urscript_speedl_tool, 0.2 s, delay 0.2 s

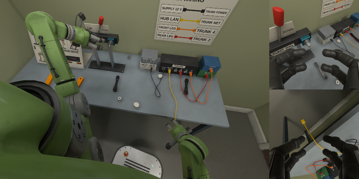R 229 675 174, 10 84 53, -65 -35 67, 40, tips 18 -28 146, 18 28 147, -18 28 147, -18 -28 146. L -185 382 546, 53 64 56, 73 0 -68, 32, tips 18 24 130, 18 -24 131, -18 -24 131, -18 23 131. Base. Camera 1488, 0 84 54, 100 0 0

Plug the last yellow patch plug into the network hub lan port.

speedl(in_tool([0.061, -0.058, 0.088, 0.08, 0.18, -0.69]), a=5) # right
rq_move(175) # right
set_thumb([0.000, 0.000, 0.000]) # right
set_index([0.000, 0.000, 0.000]) # right
set_middle([0.000, 0.000, 0.000]) # right
set_ring([0.000, 0.000, 0.000]) # right
speedl(in_tool([0.000, 0.000, 0.000, 0.00, 0.00, 0.00]), a=5) # left
rq_move(191) # left
set_thumb([0.000, 0.000, 0.000]) # left
set_index([0.000, 0.000, 0.000]) # left
set_middle([0.000, 0.000, 0.000]) # left
set_ring([0.000, 0.000, 0.000]) # left
set_base([0.000, 0.000, 0.00])
